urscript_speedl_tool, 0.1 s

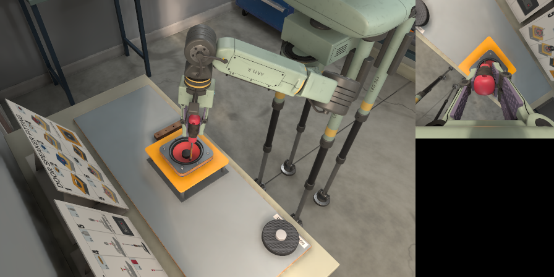R -34 670 624, -9 99 -6, -99 -8 9, 28. Base. Camera 921, 0 75 66, 100 0 0

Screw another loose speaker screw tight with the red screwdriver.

speedl(in_tool([0.029, 0.061, 0.010, 0.05, -0.07, -1.54]), a=5)
rq_move(214)
set_base([0.000, 0.000, 0.00])
